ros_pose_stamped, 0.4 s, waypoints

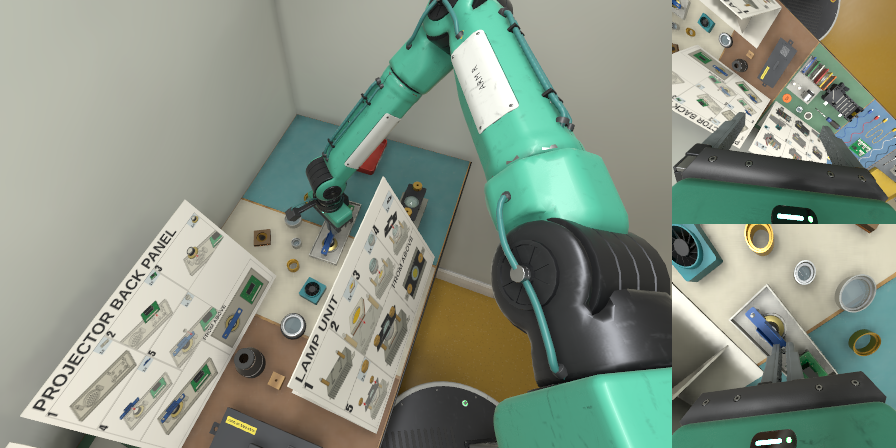R 302 -608 39, -1 0 -100, 57 -82 -1, 8. L 550 -81 473, 0 0 -100, 0 100 0, 110. Base. Camera 286 -143 853, 1 -50 -86, -99 8 -6
right_pose: {position: {x: 0.3021, y: -0.6078, z: 0.0391}, orientation: {x: -0.954, y: -0.301, z: 0.004, w: 0.003}}
right_gripper: {position: 0.0075}
left_pose: {position: {x: 0.5505, y: -0.0814, z: 0.4734}, orientation: {x: 0.000, y: -1.000, z: -0.001, w: 0.001}}
left_gripper: {position: 0.1100}
base: {forward: 0.0000, left: 0.0000, turn_left: 0.000}

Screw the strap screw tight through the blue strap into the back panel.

right_pose: {position: {x: 0.3024, y: -0.6080, z: 0.0388}, orientation: {x: -0.954, y: -0.301, z: 0.004, w: 0.002}}
right_gripper: {position: 0.0175}
left_pose: {position: {x: 0.5506, y: -0.0817, z: 0.4735}, orientation: {x: 0.000, y: -1.000, z: -0.001, w: 0.001}}
